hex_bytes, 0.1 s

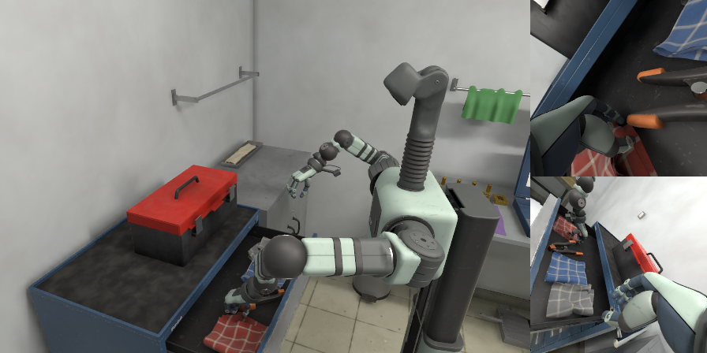R 135 658 1194, -18 98 -9, -88 -20 -42, 22, tips 13 22 104, 18 57 105, 3 56 105, -11 57 103. L -69 869 816, 1 100 -1, 91 -1 -42, 14, tips 13 -20 104, 13 -58 105, 5 -37 63, -9 -34 56. Base. Camera 1734, 1 44 90, 100 -2 0

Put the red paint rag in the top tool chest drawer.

800800800800800800BB0800800800800800800800800800800800800800800800800800800D3B7FF7E97FF80180F800800800800800800800800800800
